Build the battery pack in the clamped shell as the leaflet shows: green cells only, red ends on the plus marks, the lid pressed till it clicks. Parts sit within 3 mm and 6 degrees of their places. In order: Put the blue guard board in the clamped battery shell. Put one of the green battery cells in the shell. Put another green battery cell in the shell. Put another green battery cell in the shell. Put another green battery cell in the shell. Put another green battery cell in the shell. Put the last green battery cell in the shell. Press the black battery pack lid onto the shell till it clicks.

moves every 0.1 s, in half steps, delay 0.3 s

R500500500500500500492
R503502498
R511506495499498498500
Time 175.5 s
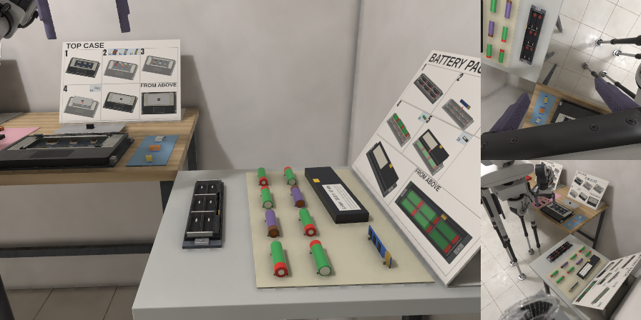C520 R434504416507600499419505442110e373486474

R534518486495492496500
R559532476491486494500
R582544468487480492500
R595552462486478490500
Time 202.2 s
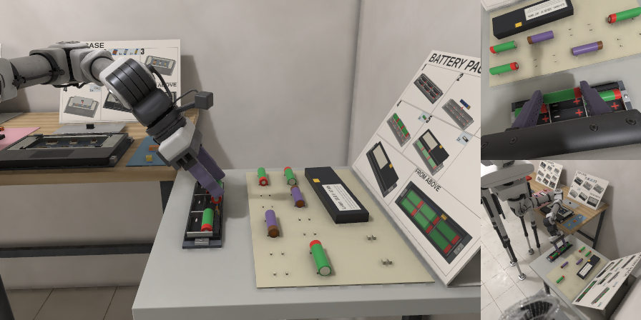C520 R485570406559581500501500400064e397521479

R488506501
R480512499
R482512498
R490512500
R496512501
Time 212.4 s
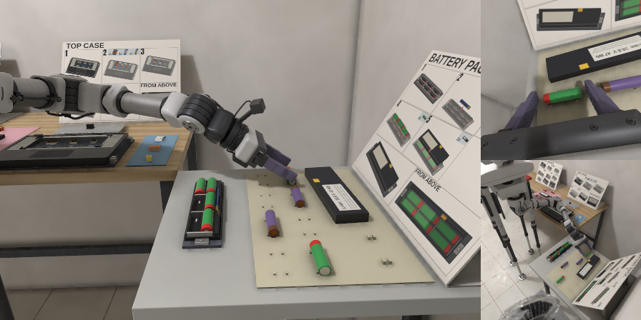C520 R522577439583556501501500400078e392539478

hold
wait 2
R500488500
R499474498501502502500
R494460492501514504500
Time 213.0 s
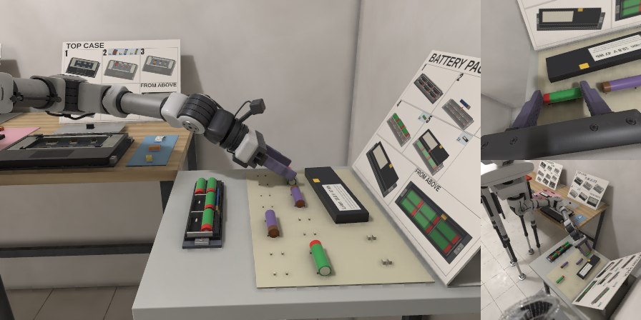C520 R522577439583556501501500400064e392539478

R488456482501528509500
R480466475502542513500
R477482470503550515500
R477488470503552515500e502452499
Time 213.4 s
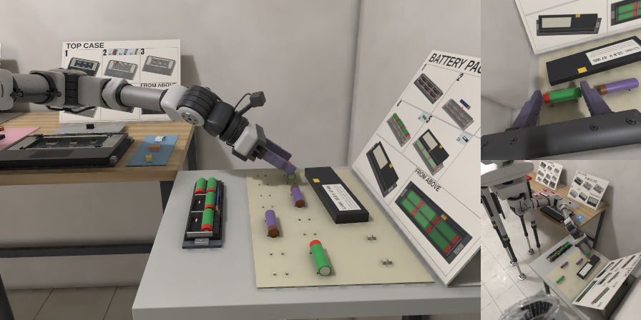C520 R522573439582557500499500400064e392534479

R475492466507556517500
R468496457511568519500e523546499
R461498449514578520500e542546493
R453502442518590519500
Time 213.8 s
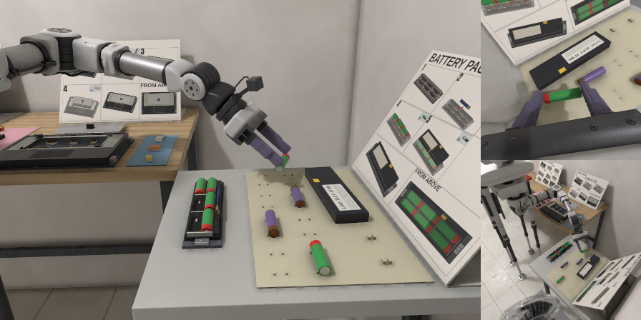C520 R517567433573565477469501405064e392514480

R447502437526602516500
R440504434531608513500
R436506435534608508500
R437504436537608501500
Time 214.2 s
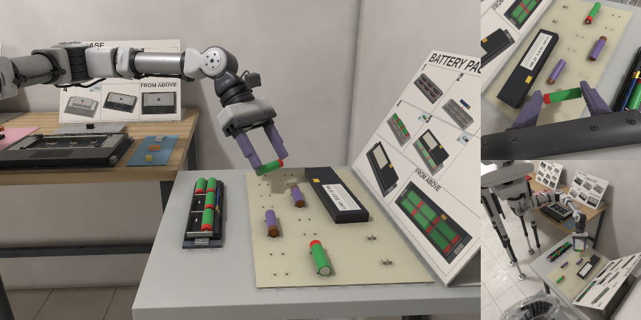C520 R510566424543576452425501434064e400521478

R438504441535610495500
R437504444533610487500
R437506446530608480500
R439506450524606474500e522470483
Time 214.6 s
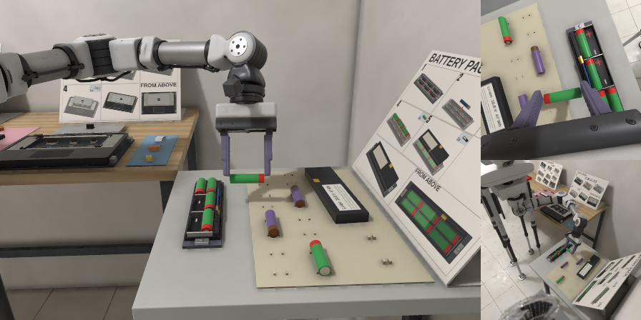C520 R495567408494591459402501518064e418516471

R443510452518604473500
R452514458512590475500
R464516469505568479500
R479514483501542487500
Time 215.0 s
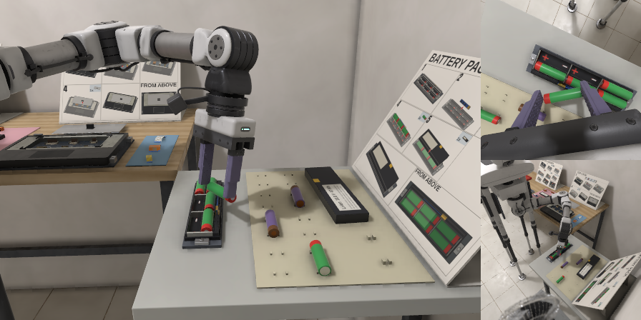C520 R484568398485598487438501579064e426509466

R491510494499518496500
R499506498
hold
hold
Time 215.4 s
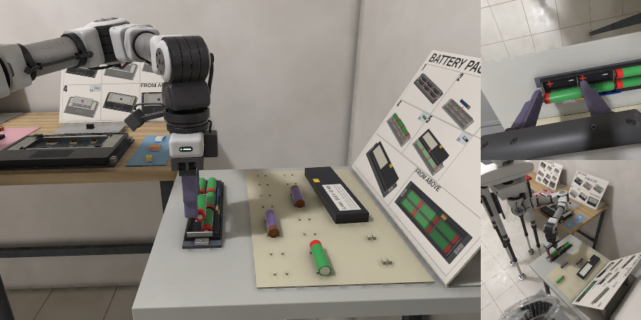C520 R474571390499600500495500600064e426509466

R499500498
R493506500
R487512499
R490512500
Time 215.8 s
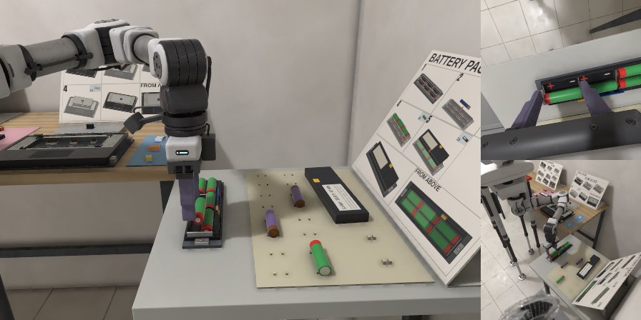C520 R474572389500600500499500600064e426509466

R496512501
R498514501
R498514501
R500512500
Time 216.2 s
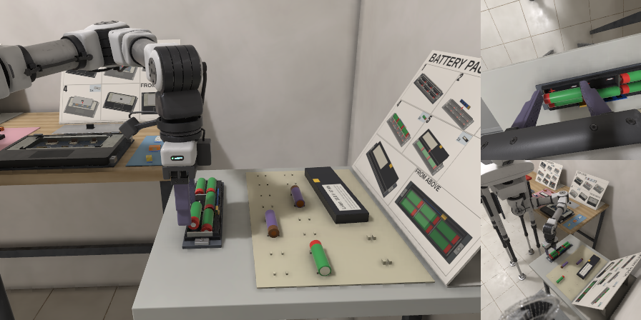C520 R472574389500600500499500600064e425510466

R500510500500500500514
R500506500
hold
hold
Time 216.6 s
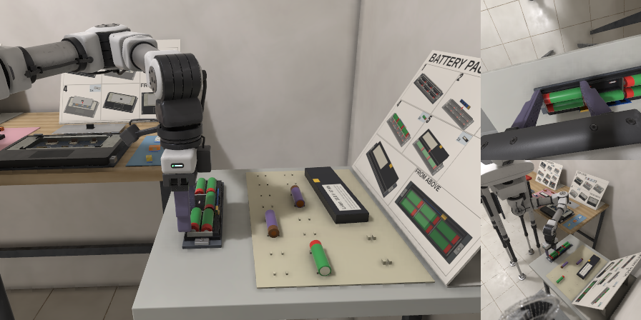C520 R471577389500600500499500600064e425512467

hold
hold
hold
hold
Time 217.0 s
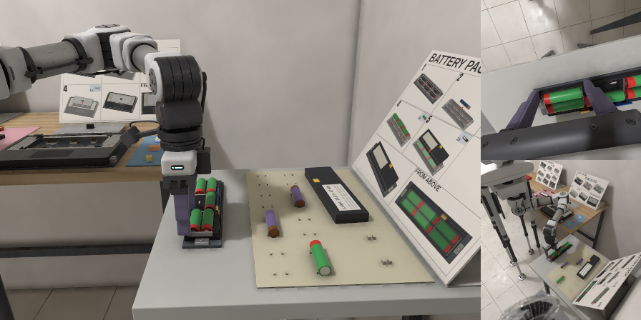C520 R471578389500600500499500600075e425512467

R500490500
R502478499500498500500
R508466494501486504500
R515462487500468510500
R533468477495440518500
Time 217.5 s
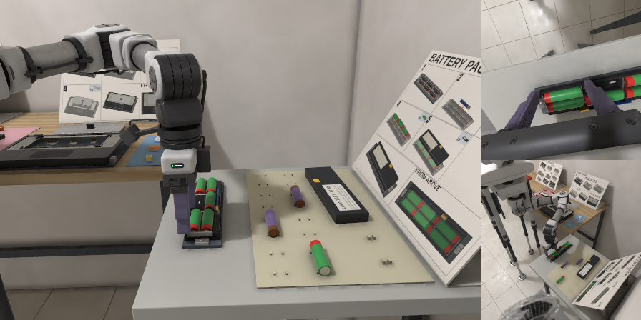C520 R472576389500600500499500600078e425512467

R549480469491416526500
R559488462485402527500
R563494461479394526500
R566496465473392521500
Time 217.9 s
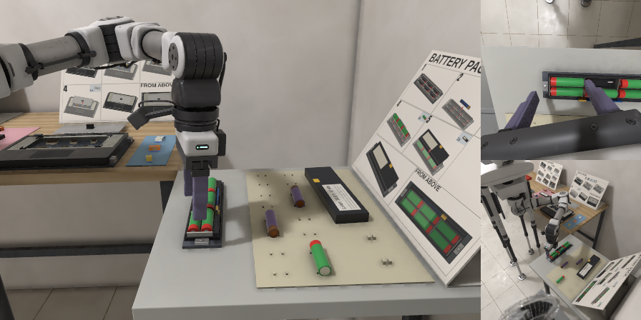C520 R477569385491599496465501594078e430508463

R568498468470392516500
R567498471467392508500
R566498472467392501500
R561498475468398495500
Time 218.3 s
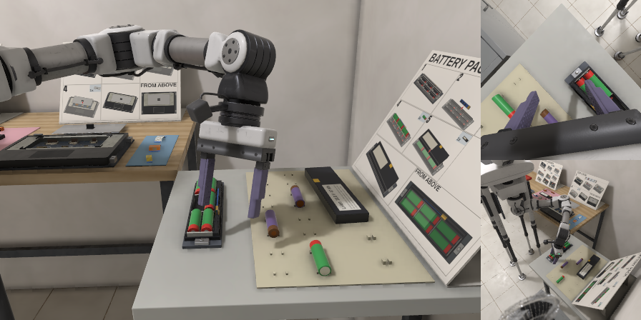C520 R489568378484595473413500550078e435512459

R556496479472406490500
R549498483475416485500
R540498485481426484500e490490507
R536498485484434484500e507510495
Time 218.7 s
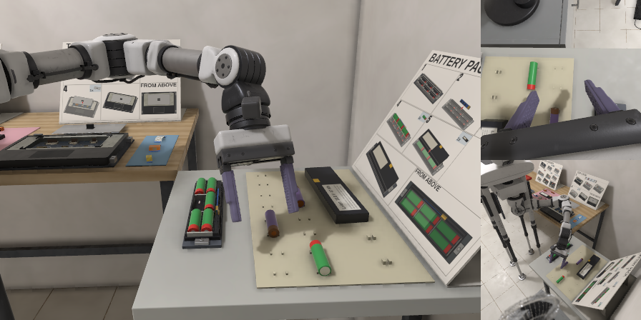C520 R503568372514585449404500473078e429516464

R536502485488434482500e521538488
R536506485490430478500
R539506483490426475500
R535510483491430477500
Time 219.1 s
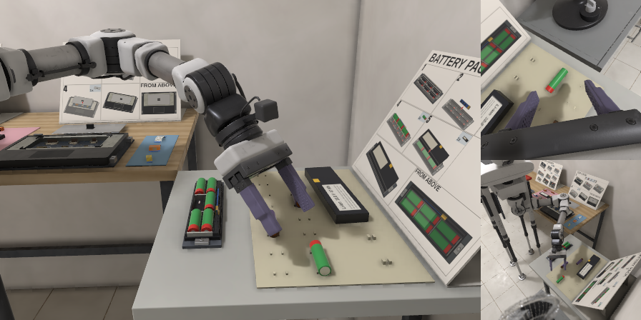C520 R514567369554573459439500421078e428514465

R529514485495440479500e563558430
R519516489499456484500
R508512494500478493500
R502508499501494497500
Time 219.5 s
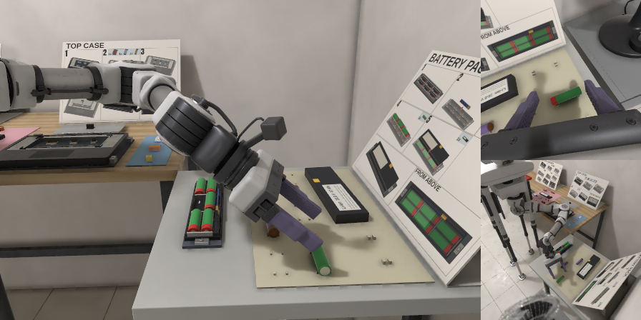C520 R522570365579561489486500401078e438530456

hold
hold
hold
R498510501
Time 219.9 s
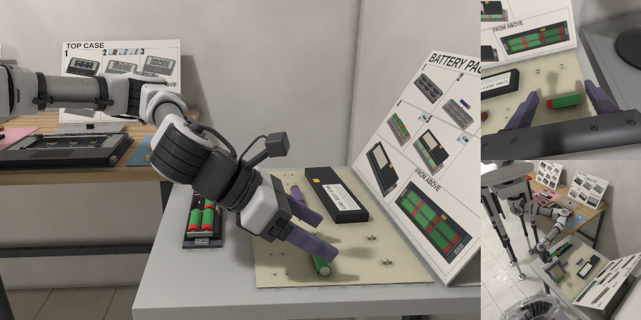C520 R524572364582557501501500400078e445535449

R496520501
R496522501
R498518501500500500481
R498510501
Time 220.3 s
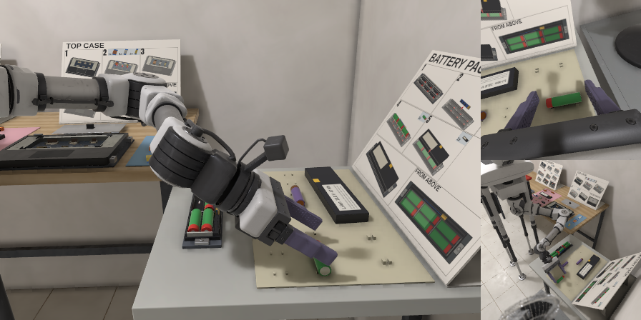C520 R523574364582557501501500400078e444536449

R500504500
R500502500
hold
hold
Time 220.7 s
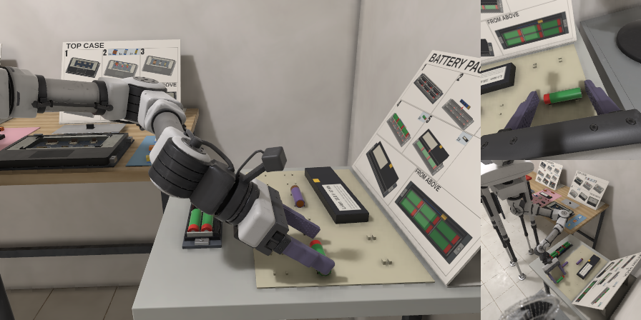C520 R523577364583556501501500400078e444538449

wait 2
R500488500
R498474501501502502500
R492458506501514504500
R486454512501528509500
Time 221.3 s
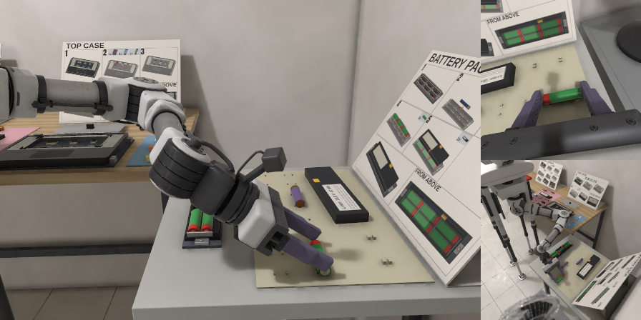C520 R523577364583556501501500400064e444538449

R477466523504550517500
R468480527506570523500e422418578
R464488529507574522500
R466494528508568519500
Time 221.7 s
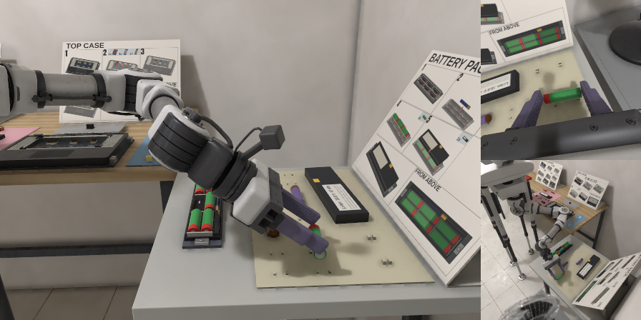C520 R521569365580559493491500400064e441532454

R468500524509562516500
R469498526512560514500
R466498528516566513500e490518507
R462500529518574512500e503546501
